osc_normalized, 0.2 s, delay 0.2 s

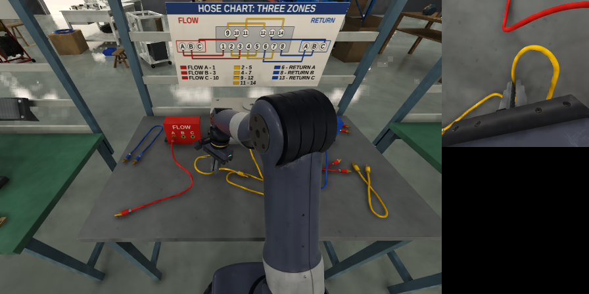R 468 176 36, -15 13 -98, 70 71 -1, 6. Base. Head 0 44. Camera 23 154 585, 72 0 -69, 0 -100 0

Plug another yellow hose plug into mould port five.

[0.007, 0.005, -0.042, 0.000, 0.000, 0.000, 1.00, 0.000, 0.000, 0.000, 0.000, 0.000]
